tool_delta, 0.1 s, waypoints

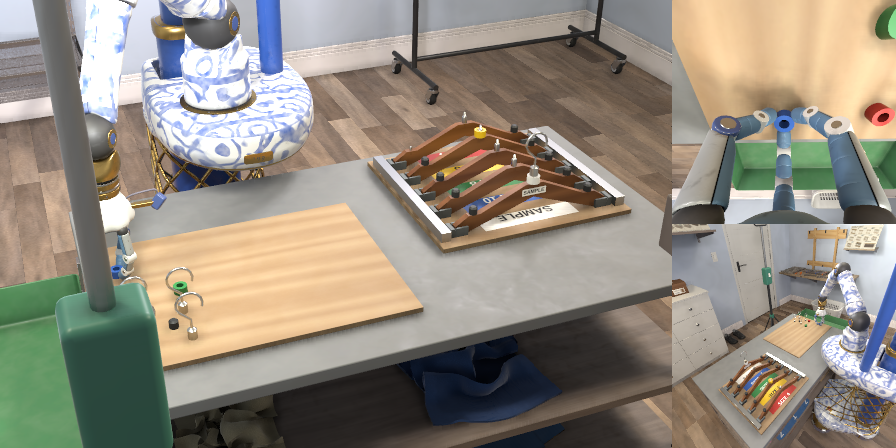R -402 893 1379, 1 100 0, -20 0 -98, 20, tips 0 -18 147, 16 9 148, -16 9 148. Base. Camera 921, -1 51 86, 100 2 0

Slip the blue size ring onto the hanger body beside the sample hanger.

R500500500500500500485t500503498i494497497m506497497 B500499500
